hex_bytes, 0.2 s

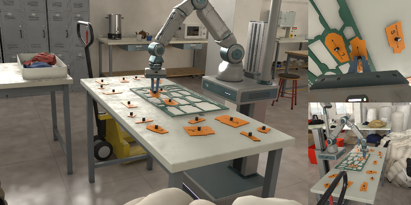R 20 438 1628, 0 100 0, -99 0 -10, 13. Base. Camera 1329, 1 30 95, 100 -4 0

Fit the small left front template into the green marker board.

7757CE8798157F95BBFFF800800800
